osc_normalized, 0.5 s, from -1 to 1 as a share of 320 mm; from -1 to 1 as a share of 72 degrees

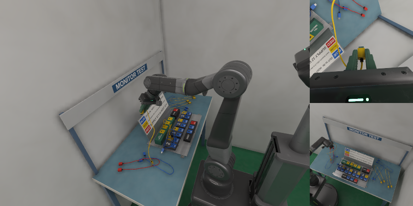R 519 -88 424, 52 18 -83, 41 80 43, 17. Base. Camera 67 501 920, 44 -73 -52, -89 -45 -13

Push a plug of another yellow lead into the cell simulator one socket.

[-0.032, -0.369, -0.262, -0.172, -0.007, 0.159, 1.00, 0.000, 0.000, 0.000]
